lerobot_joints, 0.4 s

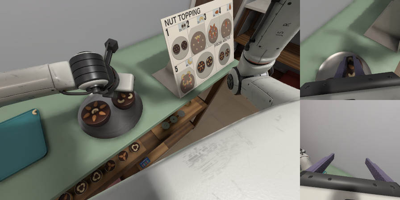R joints 53 34 5 140 -114 87 21, 446 -153 429, 79 61 -7, 61 -79 4, 128. L joints 88 12 -95 104 -125 70 67, 494 -93 60, 49 -30 -81, -53 -85 -1, 24. Torso joints 302. Camera 136 -32 443, 54 -26 -80, -44 -90 0
{"right_j1.pos": 52.7, "right_j2.pos": 33.9, "right_j3.pos": 4.8, "right_j4.pos": 139.7, "right_j5.pos": -114.2, "right_j6.pos": 86.6, "right_j7.pos": 20.6, "right_grip.pos": 100, "left_j1.pos": 88.2, "left_j2.pos": 11.7, "left_j3.pos": -94.7, "left_j4.pos": 103.5, "left_j5.pos": -125.5, "left_j6.pos": 69.6, "left_j7.pos": 67.2, "left_grip.pos": 19, "t1.pos": 302.4}

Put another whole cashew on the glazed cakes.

{"right_j1.pos": 52.6, "right_j2.pos": 33.9, "right_j3.pos": 4.8, "right_j4.pos": 139.7, "right_j5.pos": -114.1, "right_j6.pos": 86.6, "right_j7.pos": 20.5, "right_grip.pos": 100, "left_j1.pos": 88.5, "left_j2.pos": 11.7, "left_j3.pos": -94.4, "left_j4.pos": 103.5, "left_j5.pos": -124.9, "left_j6.pos": 69.8, "left_j7.pos": 67.0, "left_grip.pos": 30, "t1.pos": 302.3}
